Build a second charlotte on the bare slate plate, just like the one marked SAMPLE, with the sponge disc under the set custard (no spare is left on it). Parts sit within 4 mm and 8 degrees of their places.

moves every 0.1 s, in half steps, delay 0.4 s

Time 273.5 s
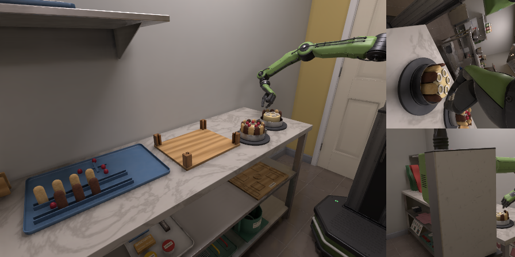C523 R615599563454582466560500420006t515532624i515562626m506543574r490540566e671518570

hold
B503500500
B507500500
B512500501
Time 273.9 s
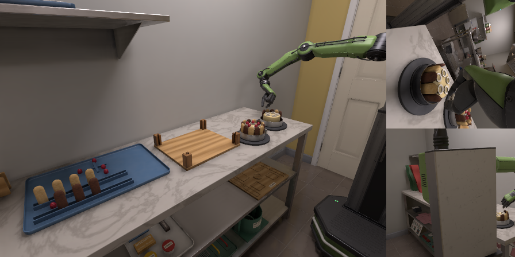C523 R615599563454582466560500420006t515532624i515562626m506543574r490540566e671517570

B517500501
B522500502
B526500502
B530500502
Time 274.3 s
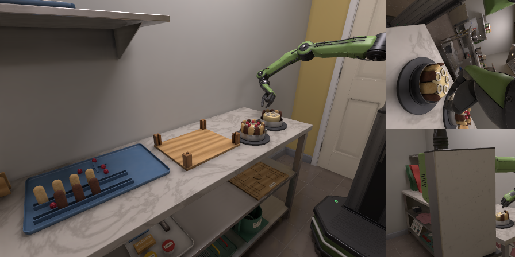C523 R614599563454582466560500420006t515532624i515562626m506543574r490540566e670517570

B534500502
B538500503
B542500504
B546500504
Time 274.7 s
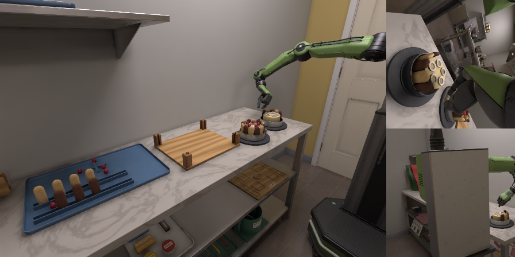C523 R605599556454582466560500420006t515532624i515562626m506543574r490540566e663517564

B550500504
B553500504
B556500504
B559500504
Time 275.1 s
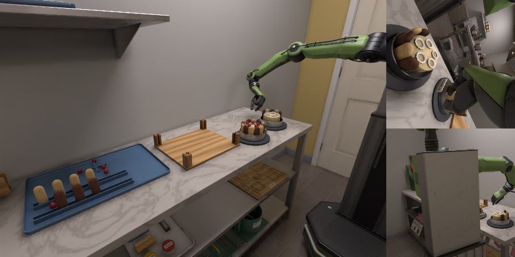C523 R590599545455582465561500421006t515532624i515562626m506543574r490540566e649517555

B562500505
B565500505
B567501505
B569501505
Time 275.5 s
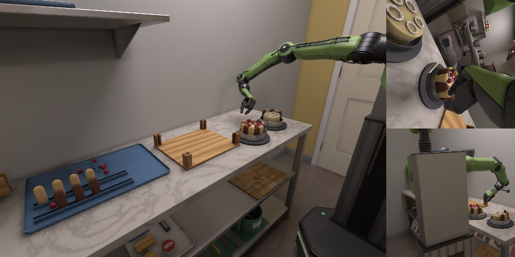C523 R571599531455582465562500421006t515532624i515562626m506543574r490540566e629517541

B571500504
B573500503
B575500505
B575501506
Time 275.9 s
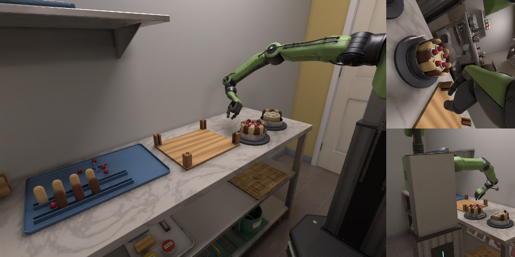C523 R546599512456582464563500423006t515532624i515562626m506543574r490540566e606517524

B576501506
B576501505
B577500503
B577500504
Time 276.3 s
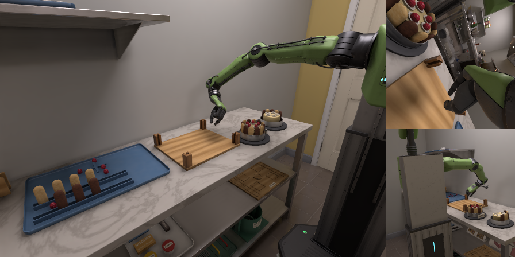C523 R520599491456582463564500423006t515532624i515562626m506543574r490540566e579517504

B576500505
B576501506
B576501506
B574500505
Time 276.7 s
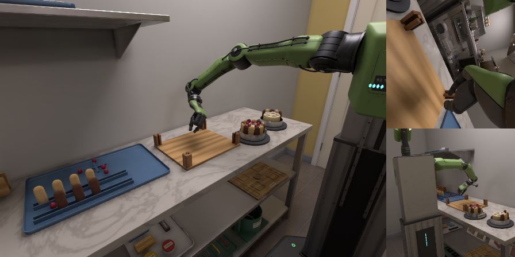C523 R493599469457582463565500424006t515532624i515562626m506543574r490540566e552517482

B572500503
B571500505
B569501506
B567501505
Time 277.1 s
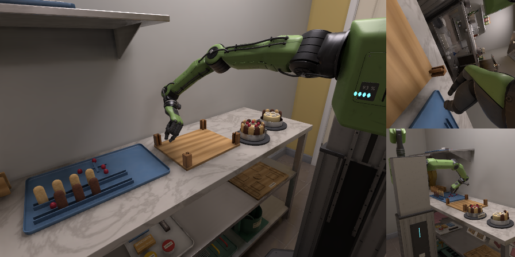C523 R466599446458582462567500426006t515532624i515562626m506543574r490540566e524517461

B564500503
B563500502
B559500504
B556500505
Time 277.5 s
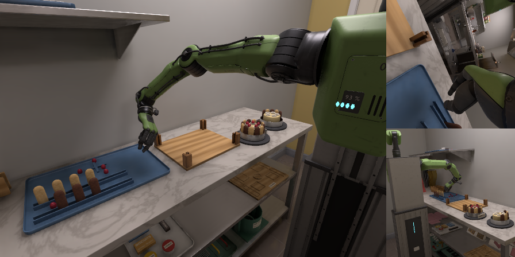C523 R441599425458582461568500427006t515532624i515562626m506543574r490540566e500517440

B553500504
B550500504
B546500504
B542500504
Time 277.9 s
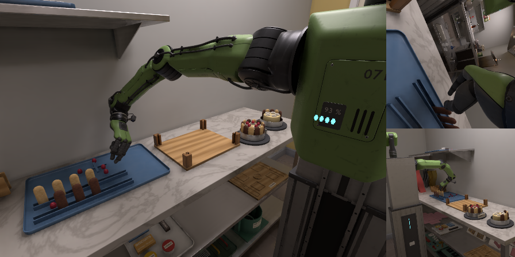C523 R420599407458582461569500427006t515532624i515562626m506543574r490540566e478517422

B538500503
B534500502
B529500502
B525500502
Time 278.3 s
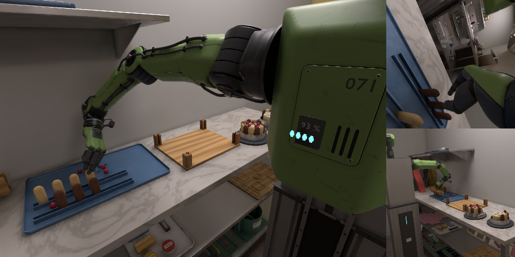C523 R404599391459582461569500428006t515532624i515562626m506543574r490540566e461517407

B521500502
B517500501
B512500501
B507500500
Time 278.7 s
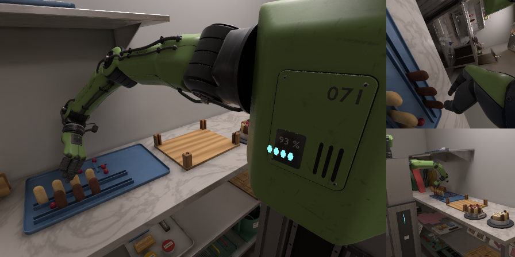C523 R393599381459582460570500428006t515532624i515562626m506543574r490540566e449517396

hold
hold
hold
hold
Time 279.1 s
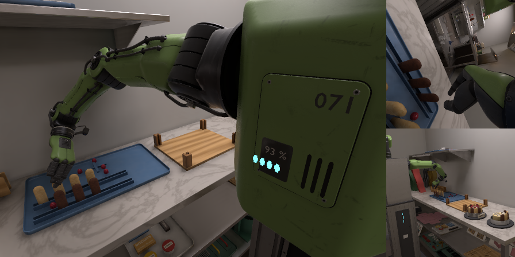C523 R388599376459582460570500429006t515532624i515562626m506543574r490540566e443517391

hold
R505496519500502500500t500496500i499504500
R511490542500504500500t500495500i499505500
R518486567499506498500
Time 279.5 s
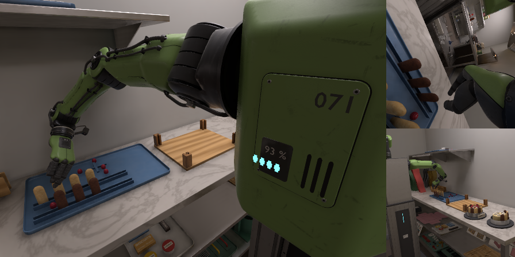C523 R388599376459582460570500429006t515532624i515562626m506543574r490540566e443517391

R526482584500510500500
R534480593498512501500i500501500
R541476596500512500500
R541478583501510502500
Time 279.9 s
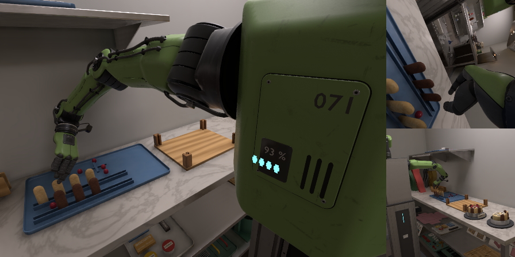C523 R389597382459582461569500427011t515528624i515565626m506543574r490540566e444518392

R534482565501508502500
R524488542501506502500
R516492526502504499500
hold
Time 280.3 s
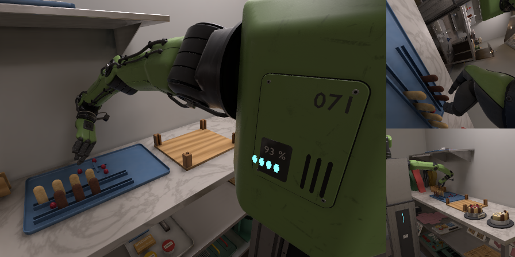C523 R396593402455582464562499422013t515527624i515566626m506543574r490540566e449523396

R501500502
R500500500
hold
R499500498
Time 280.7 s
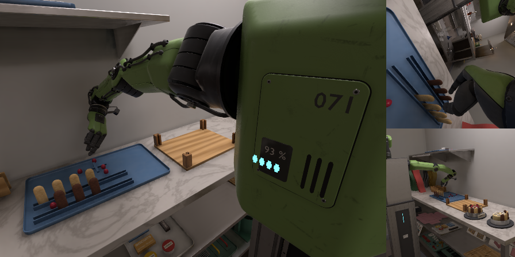C523 R401591411454582466559500419013t515527624i515566626m506543574r490540566e452525398

R498502494
R493506488
R491510482500498500500
R488510479
R491508482500498500500
R494506487
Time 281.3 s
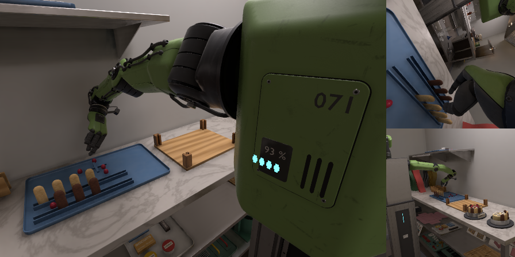C523 R401591411454582466559500419013t515527624i515566626m506543574r490540566e452525398

hold
hold
hold
R500504500
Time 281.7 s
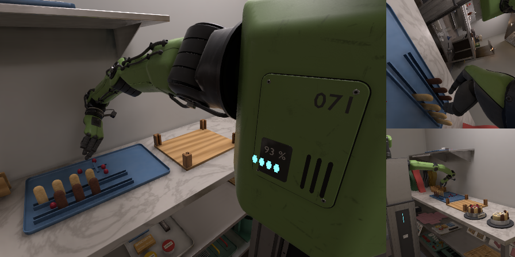C523 R398593407454582466560500420013t515527624i515566626m506543574r490540566e451524397

R500516500e500518500
R500534500e500536500
R500548500e500546500
R498550501e501546502
R500546500e501544502
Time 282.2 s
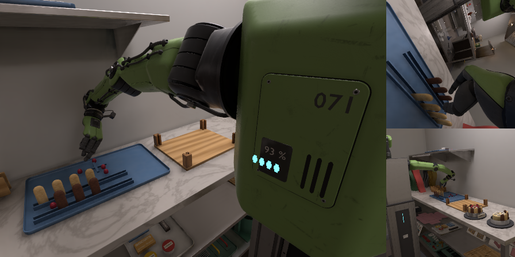C523 R398594406454582466560500420013t515527624i515566626m506543574r490540566e451524397

R500536500e499544498
R500520500e499528498
hold
hold
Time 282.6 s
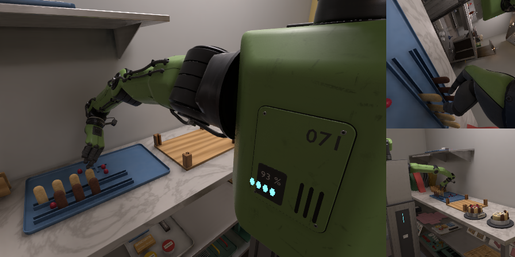C523 R398603406454582466560500420013t515527624i515566626m506543574r490540566e451533397

hold
hold
Rt500501500i500498500
Rt500505500i500494500
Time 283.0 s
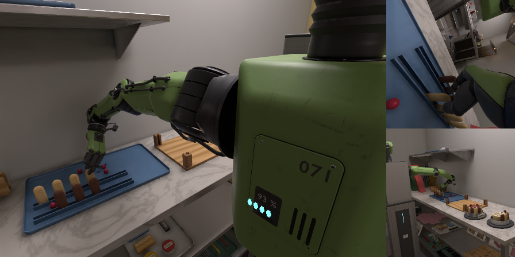C523 R398608406454582466560500420013t515527624i515566626m506543574r490540566e451539397

hold
Rt500505500i501493500
Rt500504500i501493500
Rt500504500i501494500
Rt500504500i501493499
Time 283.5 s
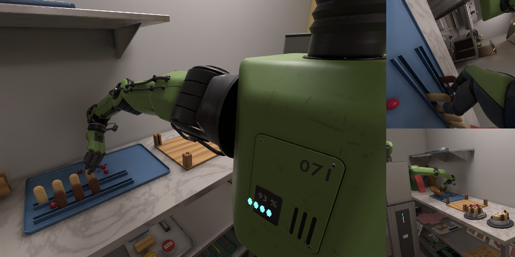C523 R398608406454582466560500420011t515528624i515564626m506543574r490540566e451539397

Rt500501500i500497499
Rt501505498i501493497m500500499r500500499
Rt501510496i502490496m500500497r500500497
hold
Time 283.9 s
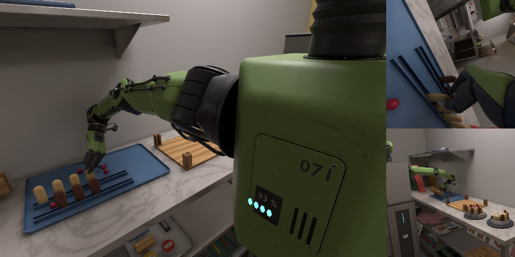C523 R398608406454582466560500420002t515533624i516557626m506543574r490540566e451539397

Rt501510497m500500497r500500497
Rm500500497r500500497
Rm500500497
Rm500500497r500500497
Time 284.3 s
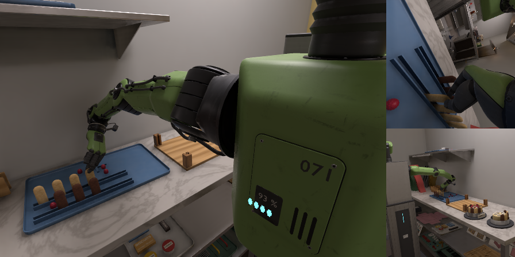C523 R398608406454582466560500420000t515534624i516554625m506544573r490540565e451539397

hold
R500496500m500500497r500501497
R500484500e500484500
R500468500e500466500
R502454499m500500497r500501499e500456500
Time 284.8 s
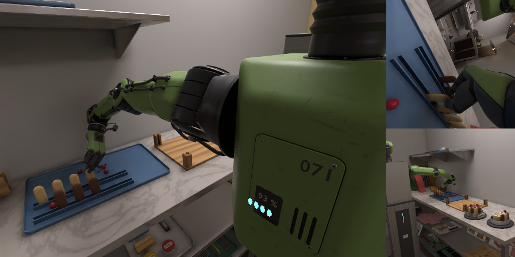C523 R398608406454582466560500420000t515534624i517554625m507544568r490540560e451539397

R503446498e499454498
R502444499e499454498
R502450499501500502500m500501499r500501499e499454498
R502454499e500456500
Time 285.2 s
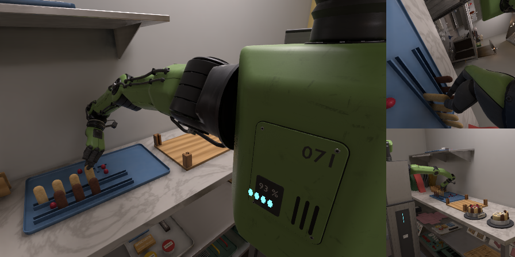C523 R398603406454582466560500420000t515534624i517554625m507544565r490541557e451536397

R502454499e500456500
R502454499e500456500
R502456499e500456500
R502464496e501456502
